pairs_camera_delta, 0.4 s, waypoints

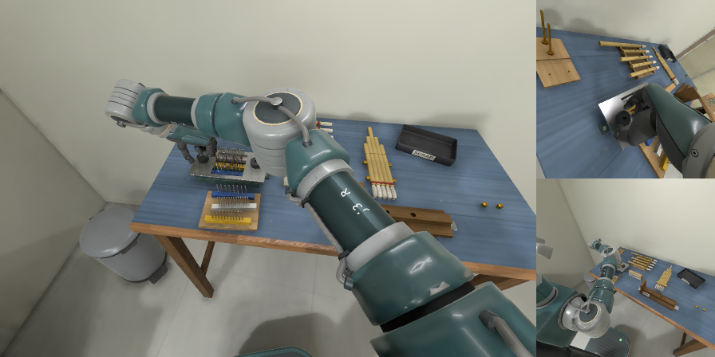R -180 -62 644, -1 64 77, 91 -32 28, 28, tips 15 17 125, 15 76 125, 6 44 74, -10 40 66, -21 39 60. Base. Head -8 50. Camera 514, 0 -64 -77

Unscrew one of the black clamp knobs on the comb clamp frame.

position x=+0 y=+0 z=+2 rotation rx=+0.2 ry=-0.1 rz=-0.1 thumb thumb_x=+0 thumb_y=+0 thumb_z=+0 index index_x=+0 index_y=+0 index_z=+0 middle middle_x=+1 middle_y=+0 middle_z=+0 ring ring_x=+0 ring_y=+0 ring_z=+0 little little_x=+0 little_y=+0 little_z=+0 | base forward=+0 left=+0 turn_left=+0.0
